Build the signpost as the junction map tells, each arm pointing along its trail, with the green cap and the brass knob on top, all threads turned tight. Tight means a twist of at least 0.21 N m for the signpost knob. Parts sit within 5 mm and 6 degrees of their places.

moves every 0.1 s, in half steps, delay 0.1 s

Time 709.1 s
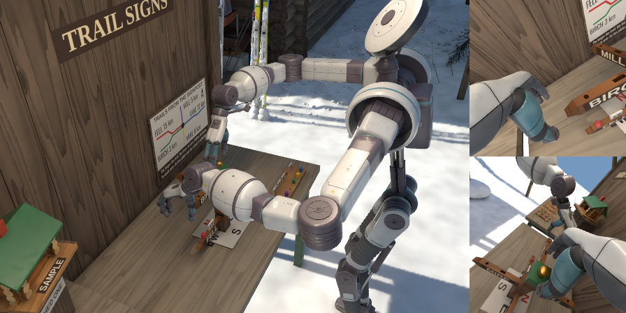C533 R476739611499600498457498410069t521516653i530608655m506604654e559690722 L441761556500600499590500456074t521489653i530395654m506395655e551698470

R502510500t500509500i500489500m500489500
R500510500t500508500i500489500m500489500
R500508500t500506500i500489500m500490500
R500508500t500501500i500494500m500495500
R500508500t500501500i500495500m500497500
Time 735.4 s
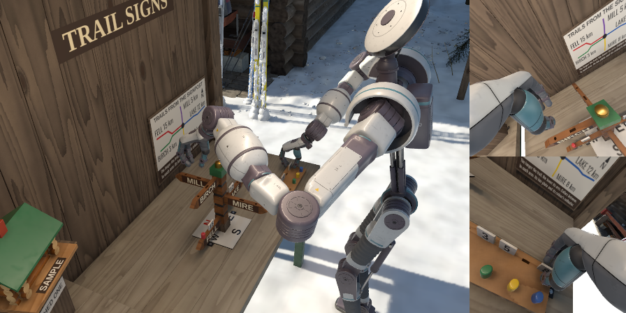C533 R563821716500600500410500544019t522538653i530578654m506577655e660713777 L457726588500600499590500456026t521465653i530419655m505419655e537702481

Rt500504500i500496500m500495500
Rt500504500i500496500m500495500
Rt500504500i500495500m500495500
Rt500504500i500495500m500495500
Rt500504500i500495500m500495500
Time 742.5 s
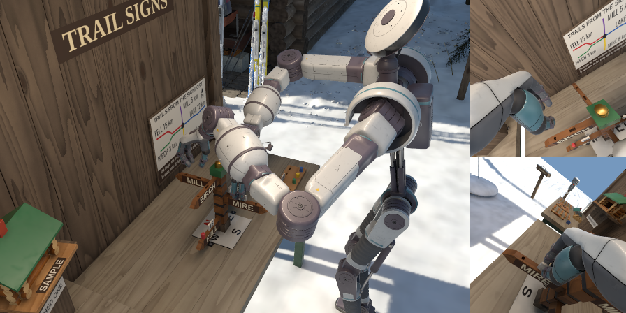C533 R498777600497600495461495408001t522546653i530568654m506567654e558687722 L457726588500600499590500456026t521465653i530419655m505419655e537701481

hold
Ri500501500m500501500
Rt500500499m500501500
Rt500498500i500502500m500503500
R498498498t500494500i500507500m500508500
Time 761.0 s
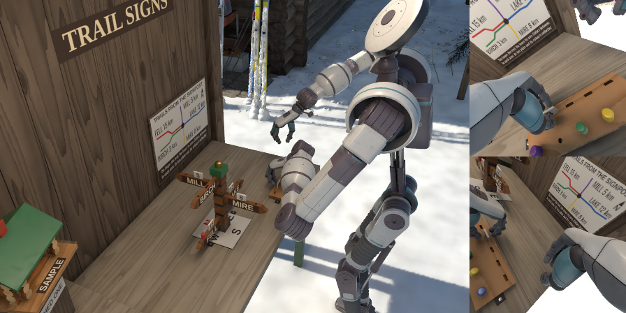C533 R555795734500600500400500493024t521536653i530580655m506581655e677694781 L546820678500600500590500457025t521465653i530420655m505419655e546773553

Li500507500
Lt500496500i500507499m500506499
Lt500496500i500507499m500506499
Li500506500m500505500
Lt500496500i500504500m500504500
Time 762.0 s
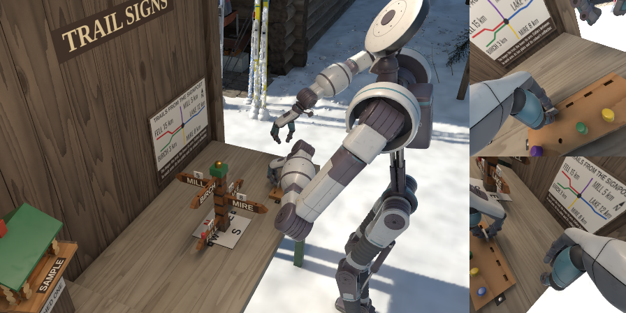C533 R555795734500600500400500493024t521536653i530580655m506581655e677694781 L546820678500600500590500457003t521456653i530433655m506432655e546773553

Lt503472489i499518492m501508496
Lm500508496
L502496500i499519492m500509496
L502492500
L500482500
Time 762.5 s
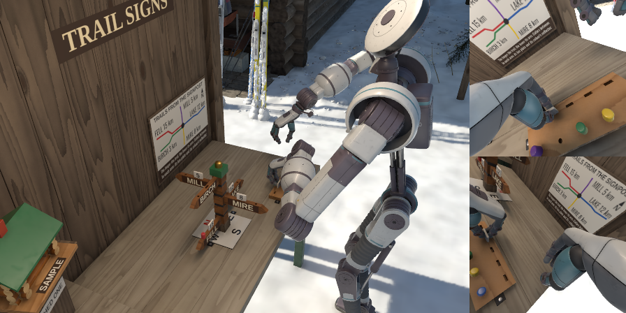C533 R555795734500600500400500493024t521536653i530580655m506581655e677694781 L546819678500600500590500457000t521454653i528434655m505433654e546773553

L500470500
L497456495
L492444490e482486500
L480430479500498500500e472476489
L466412468e464468479
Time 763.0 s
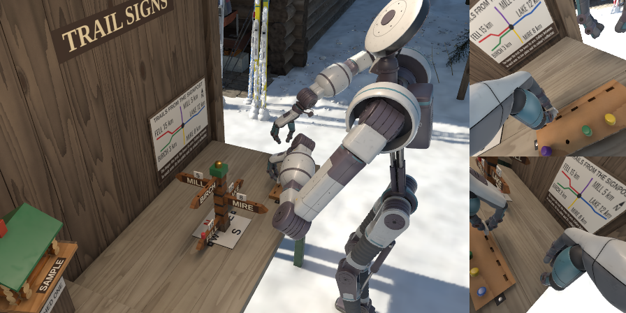C533 R555795734500600500400500493024t521536653i530580655m506581655e677694781 L543805675500600500590500457000t521454653i528434655m505433654e543770553

L457404455e460460468
L454404449e461458462
L451406446e462454459
L449408445e463452457
L447410445e463450455
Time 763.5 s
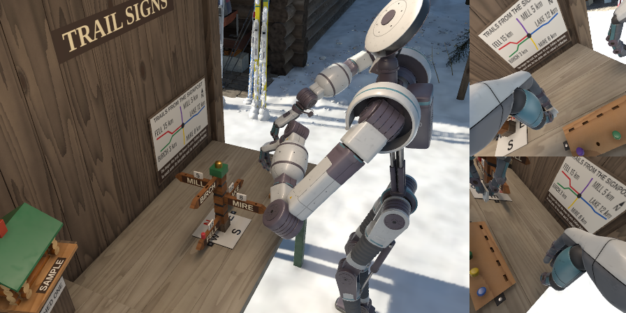C533 R555795734500600500400500493024t521536653i530580655m506581655e677694781 L531780662500600500590500457000t521454653i528434655m505433654e533759543

L447412443e466448451
L446414441e468446450
L446414441e471442446
L444416438
L442416438
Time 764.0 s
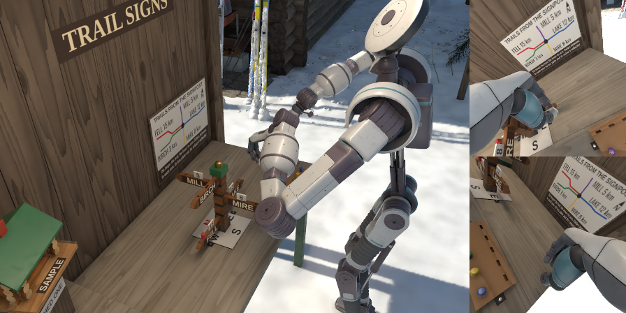C533 R555795734500600500400500493024t521536653i530580655m506581655e677694781 L517758646500600500590500457000t521454653i528434655m505433654e526745529

L440420437
L441422435
L439422435
L439424433e497430432
L438428430e501430431
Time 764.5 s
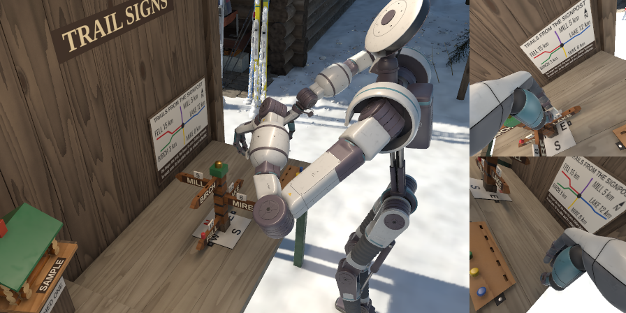C533 R555795734500600500400500493024t521536653i530580655m506581655e677694781 L504741631500600499590500457000t521454653i528434655m505433654e524729513

L436428430
L434436428
L431436425
L429442422
L428452420
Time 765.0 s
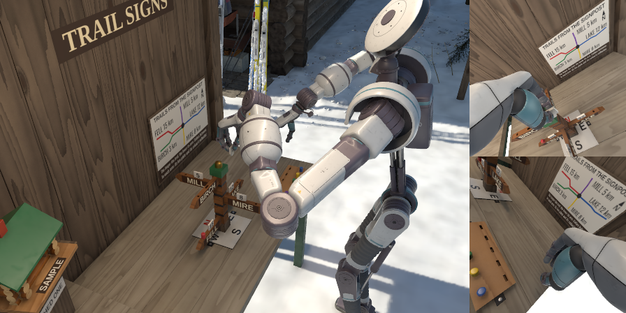C533 R555795734500600500400500493024t521536653i530580655m506581655e677694781 L485723610500600499590500457000t521454653i528434655m505433654e528713495

L426468418
L425486415
L430518420
L440556431
L456582451e544478452
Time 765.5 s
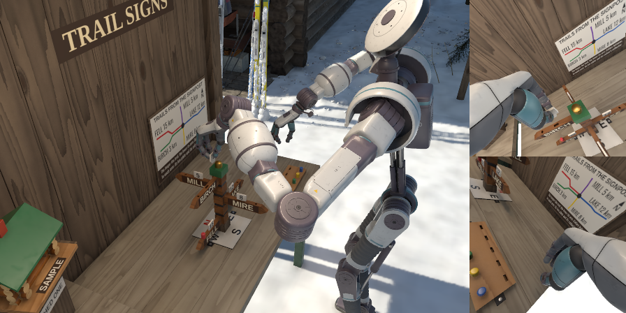C533 R555795734500600500400500493024t521536653i530580655m506581655e677694781 L469725592501600499590499457000t521454653i528434655m505433654e538702480

L476586472e532486468
L491574488
L498556498
L500534500
L500514500
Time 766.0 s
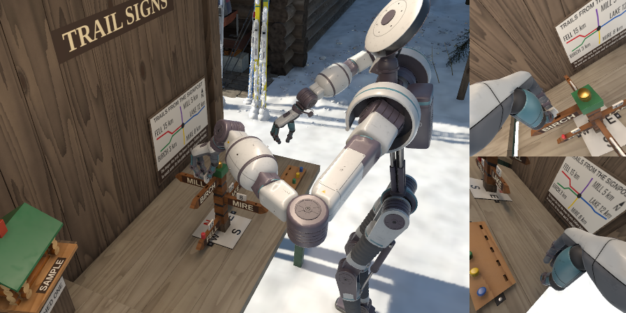C533 R555795734500600500400500493024t521536653i530580655m506581655e677694781 L466741588500600499590499457000t521454653i528434655m505433654e543701476

Lt502475490
hold
L500500500500502500500
hold
hold
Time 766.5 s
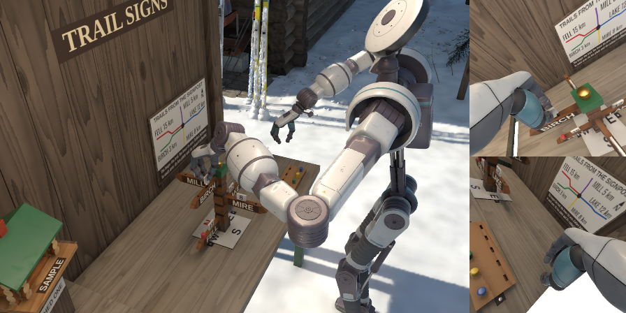C533 R555795734500600500400500493024t521536653i530580655m506581655e677694781 L466741588500600499590500456000t520454653i528434655m505433654e544701476

hold
L500502502
L500508502
L499510504502502500500
L499512504
L500510502502504500500
L500510502
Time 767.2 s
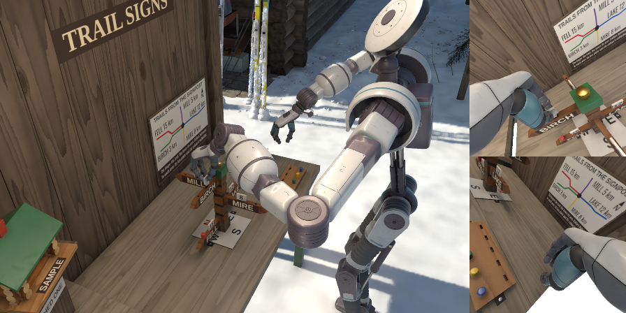C533 R555795734500600500400500493024t521536653i530580655m506581655e677694781 L466744589500600500589500455000t520454653i528434655m505433654e544702476

L498506502502502500500
L498508502
L496510499
L494510499
L496510499
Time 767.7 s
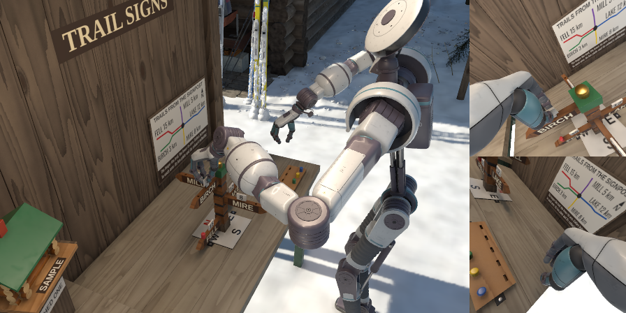C533 R555795734500600500400500493024t521536653i530580655m506581655e677694781 L465746589500600501589501454000t520454653i528434655m505433654e544702476

L500510500
L502512500
L500512500
L500512500
L500512500
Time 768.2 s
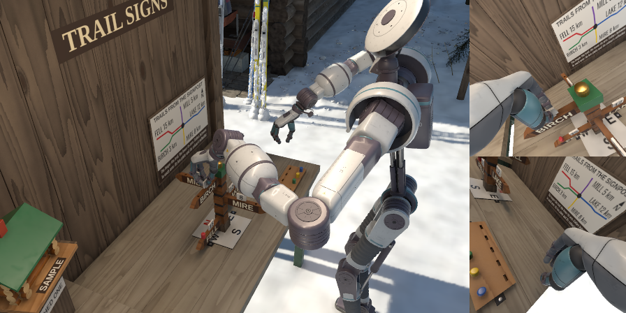C533 R555795734500600500400500493024t521536653i530580655m506581655e677694781 L465749589500600501589501454000t520454653i528434655m505433654e544703476

L500508500
hold
hold
Rt500498501i500503501m500499499
Rt500488502i499515503m500490493
Rt500471503i496529503m501477472
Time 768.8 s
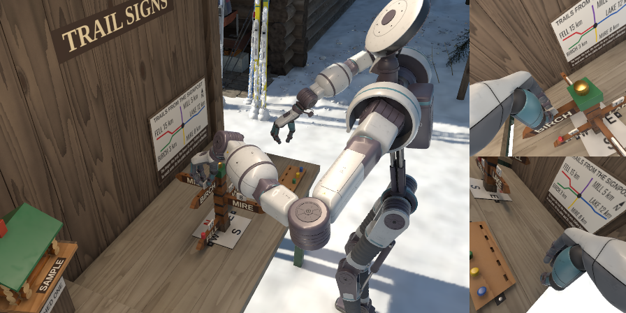C533 R555795734500600500400500493028t521533654i529585656m506578653e677694781 L465749589500600501589501454000t520454653i528434655m505433654e545703476

Rt500461500i493541498m502475453
Rt500463497i493532496m502485450
Rt501476495i497521495m501498470
Rt500488497i498508497m501499488
Rm500500495
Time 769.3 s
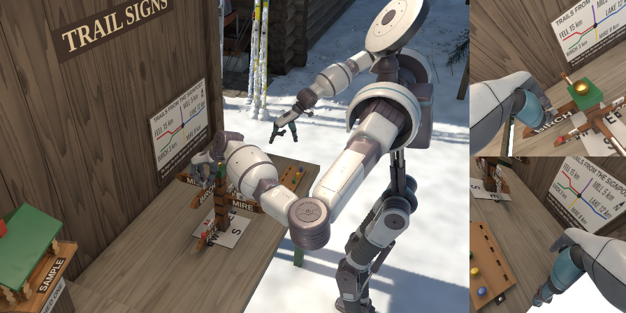C533 R555795734500600500400500493084t521487652i522629653m508555597e677694781 L465749589500600501589501454000t520454653i528434655m505433654e545703476

Rt500499500
hold
hold
R511506486t500502500i500491502 Lt502481494i501515494m501506497
R526514469t500505501i500487502 L500502500t500494498i501505498m500502499
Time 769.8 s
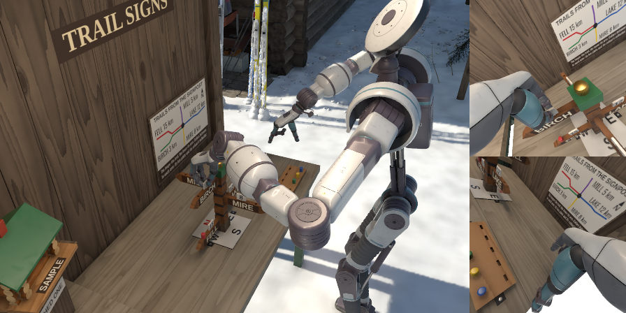C533 R557796732500600500400500493082t521487652i521625654m508554593e677694781 L465749589500600501589501454000t521454653i529434655m505433654e545703476

R542522450t500508502i500486502 Lt500501500i499500500m500499500
R551528438t500511501i500488500 Li499499500
R559538429t500511500i500489500 L500502498i499499500m500499500
R562546428t500508499i500489500 Lt500500499i500499500m500499500
R554550434t500506499i500489500e505526495 L502500498t500502500i500497500m500497500
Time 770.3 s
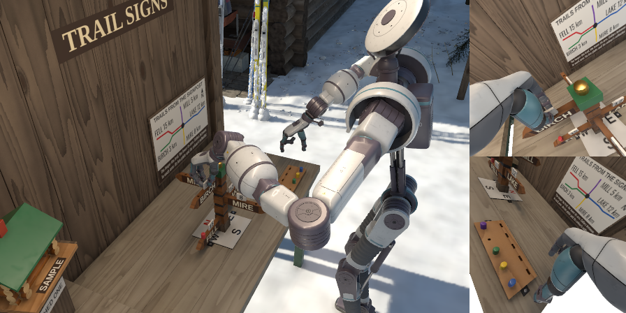C533 R571804716500600500400500493057t522502653i521605654m508554593e682699779 L465749589500600501589501454005t520456653i528431655m505431654e545703475

R543550448t500507500i500489500e499526496 Lt500507500i500490500m500491500
R528544465500500500500t500509500i500489500e495524495 L500492500t501511500i501487499m500489500
R517538481t500511500i501489500 L500482500t501508500i501491499
R506522493t500511500i500495500 L500466500t501503500i501496500m501496500
Rt500511500i501495500 L504456501i501500500
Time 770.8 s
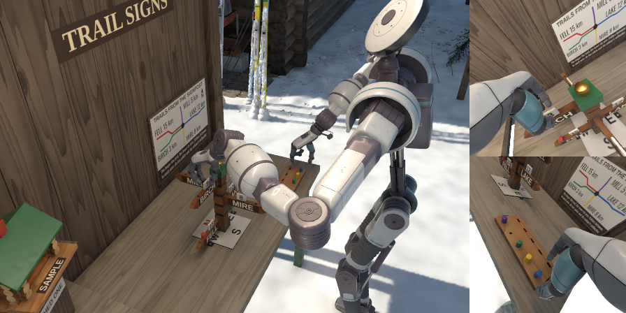C533 R576813710500600500400500493038t522514653i522591655m508554593e681705778 L465746589500600501589501454026t521466653i529420654m505420654e545702475

Rt500511500i500496500 L512448509500508500500
Rt500511500 L525446518500518500500i501500500
Rt500501500i500497500 L546446531498526500500
Rt501509499i502488498m500500497 L564442543498532500500
Rt500501500i500500501m500501500 L576446552498536500500
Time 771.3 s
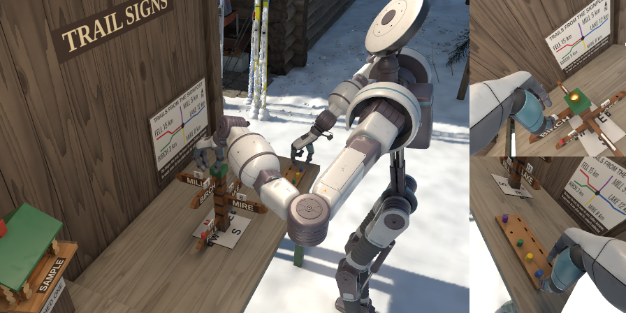C533 R576813710500600500400500493024t522525653i523585654m508554592e681705778 L474732595499600500580501440025t521465653i530420654m506419654e543700476

Rt499500500i500502500m500500501 L580452553498536498500
Rt499500501i499506501 L580466553498534498500
L573478549498532498500
Rt500502500 L557502538500526498500
L535516524500518498500
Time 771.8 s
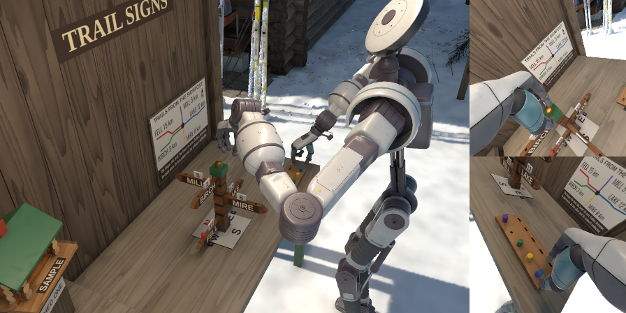C533 R576813710500600500400500493022t521528654i523587655m508554593e681705778 L492724607499600499560500420025t521465653i530420654m506419654e538703481

L518518512500510498500
hold
hold
hold
R502508498
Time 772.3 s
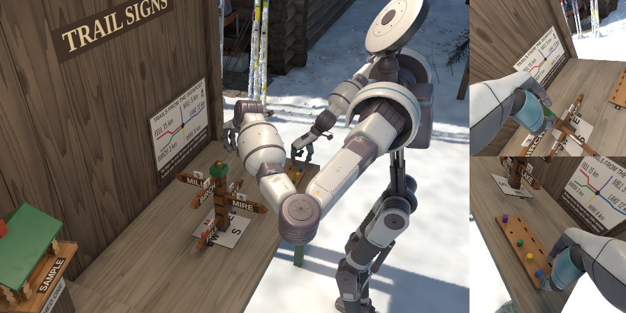C533 R576813710500600500400500493021t521529653i523587655m508554593e681705778 L495727609500600499556499417025t521465653i530420654m506419654e538704481

R505516497502502500500
R505524497
R501528496
R500528500
R500526500
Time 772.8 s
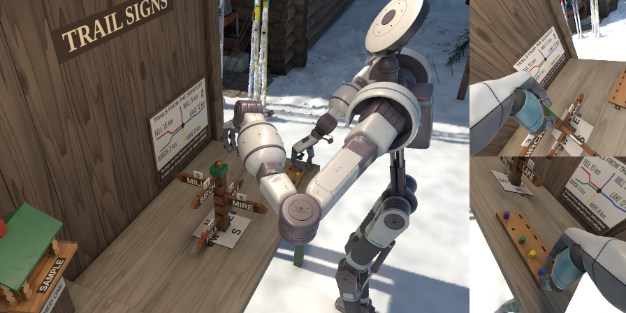C533 R577819709500600501400500494022t521529653i523587655m508554593e680708777 L495727608500600499556499417025t521465653i530420654m506419654e538704481

R500518502
R500512500
R500506500
hold
hold
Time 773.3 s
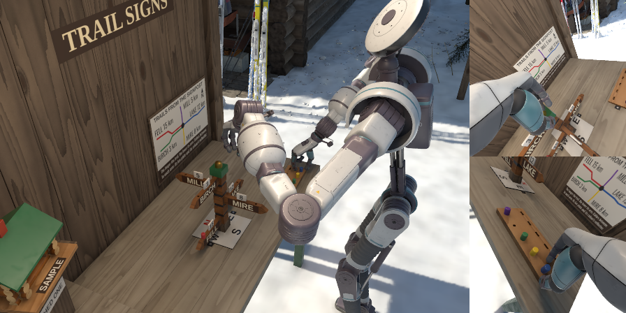C533 R577822709500600501400500494021t521529653i523587655m508554593e679710777 L495727608500600499556499417025t521465653i530420654m506419654e538704481

Rt500502500i500498500 L500500500
Rt500505500i500495500
Rt500505500i500494500
Rt500505500i500494500
Rt500505500i501494500
Ri501494500
Rt500504500i501494500
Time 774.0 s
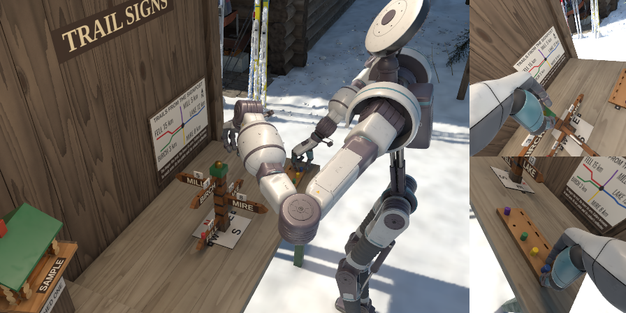C533 R577822709500600501400500494009t522536653i524578655m508554593e679710777 L495727608500600499556499417025t521465653i530420654m506419654e538704481

Rt500505500i501494500
Rt500505500i501494500
Rt500501499i500498499
Rt500506498i500494498m500500498
R500502500t501511497i502489496m500499496
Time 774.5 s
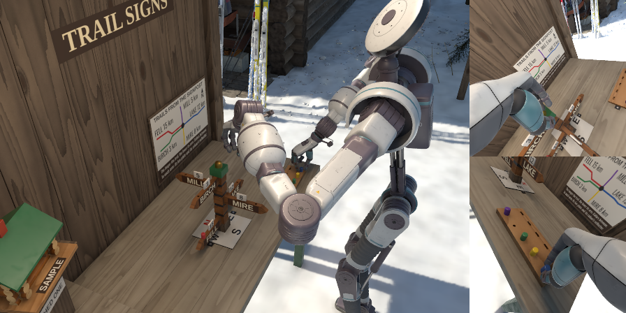C533 R577822709500600501400500494005t522538653i524574655m508554593e679710777 L495727608500600499556499417025t521465653i530420654m506419654e538704481

R500500500t501515496i502486495
R500494500m500500496
R500486500m500500496
R500476500t502514496m500500496
R498468498m500500496
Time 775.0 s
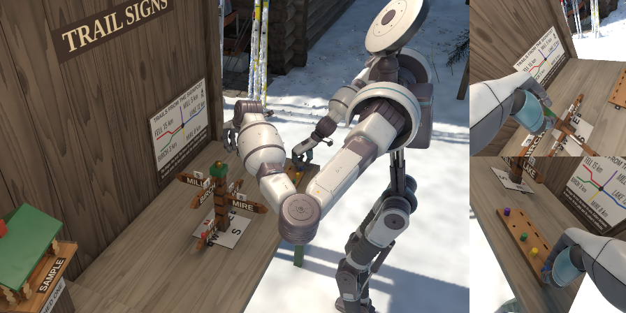C533 R577820709500600501400500494003t521540653i524572655m508554587e680709777 L495727609500600499556499417025t521465653i530420654m506419654e538704481

R486460489500504500500
R468456476500508500500m500500496e470500505
R445452461500510500500
R428450447500512500500t503514496m500500496
R417452440500514498500
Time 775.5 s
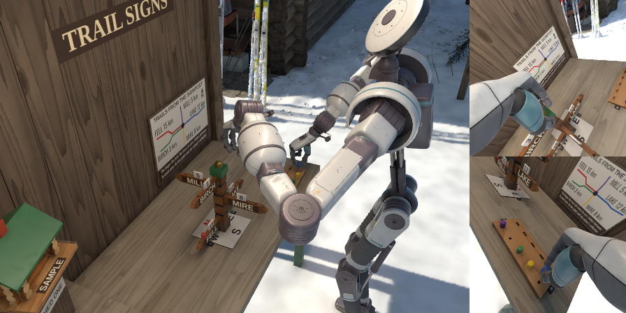C533 R569809703500600501400500499003t521540653i524572655m509554582e670711778 L495727608500600499556499417025t521465653i530420654m506419654e538704481

R416456438500516498500m500501498e392542488
R416458438500516500500e387540483
R414458437500516502500m500502499e386538478
R416462436500516500500e383538471
R414462437500514500500e383534463
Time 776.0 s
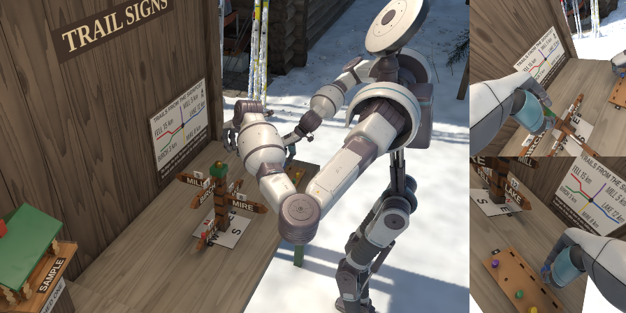C533 R548798687500600500401500513003t521540653i524572655m509556579e642721772 L495727609500600499556499417025t521465653i530420654m506419654e538704481

R414464437500514500500e383530457
R414468435500514500500e384528451
R414466437502516500500e385526445
R412466437502516502500e389520440
R414472435500516500500e394516435
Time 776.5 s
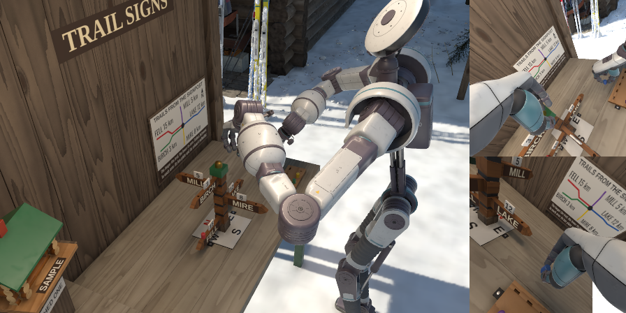C533 R523788669501600500404501528004t521540653i524572655m509556579e613728759 L495726609500600499556499417025t521465653i530420654m506419654e538704481

R412474435500514500500e397514431
R410474434500514502500e400510426
R414482435500514502500e407510423
R421486443500514502500e420506428
R433494452502512500500
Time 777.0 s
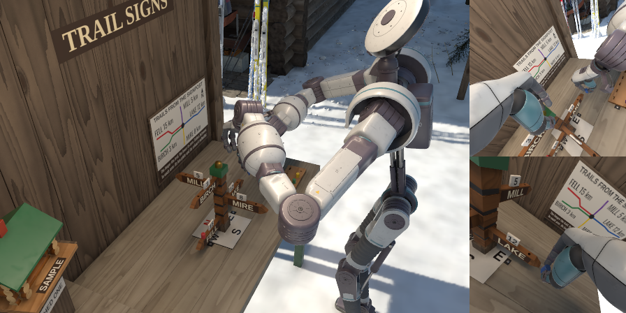C533 R503783654501600499408501539004t521540653i524572655m509556579e588730741 L495727608500600499556499417025t521465653i530420654m506419654e538704481

R456506467502508500500
R474514480500504502500
R489512493500502502500
hold
hold
